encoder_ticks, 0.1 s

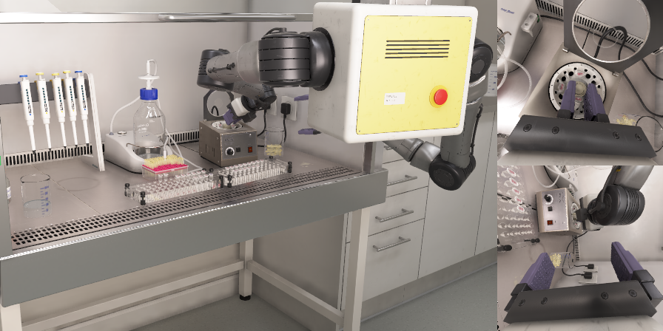R joints 19 23 -27 113 40 -37 83, 559 -89 189, 74 65 -18, 13 12 98, 94. L joints 81 6 -104 58 -146 69 98, 748 76 150, 72 33 -61, 43 -90 2, 17. Torso joints 363. Base. Camera -1080 781 550, 89 -37 -28, -38 -92 3
2260,2313,1744,3332,2508,1626,2988,94,2966,2121,866,2706,390,2838,3162,17,363,0,0,2048

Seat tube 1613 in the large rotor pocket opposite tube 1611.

2260,2313,1744,3332,2508,1626,2988,94,2959,2119,864,2707,383,2838,3170,15,363,0,0,2048
